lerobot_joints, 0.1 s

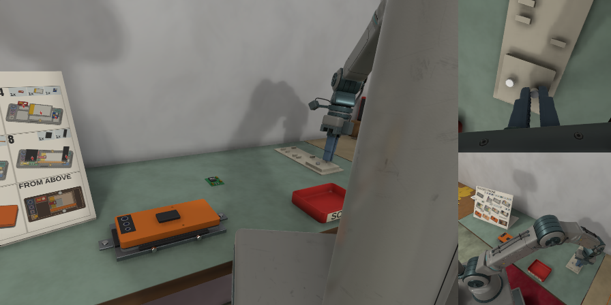R joints 16 50 13 82 -5 59 -55, 619 -60 33, -16 13 -98, 75 -63 -20, 10. Torso joints 482. Base. Camera -197 232 325, 94 1 -34, 3 -100 5
{"j1.pos": 16.4, "j2.pos": 50.2, "j3.pos": 12.9, "j4.pos": 81.8, "j5.pos": -4.5, "j6.pos": 59.1, "j7.pos": -54.9, "grip.pos": 9, "t1.pos": 482.0, "forward.pos": 0.0, "left.pos": 0.0, "turn_left.pos": 0.0}

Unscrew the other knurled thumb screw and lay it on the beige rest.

{"j1.pos": 15.0, "j2.pos": 48.2, "j3.pos": 11.6, "j4.pos": 85.4, "j5.pos": -6.1, "j6.pos": 53.8, "j7.pos": -53.0, "grip.pos": 6, "t1.pos": 481.7, "forward.pos": 0.0, "left.pos": 0.0, "turn_left.pos": 0.0}
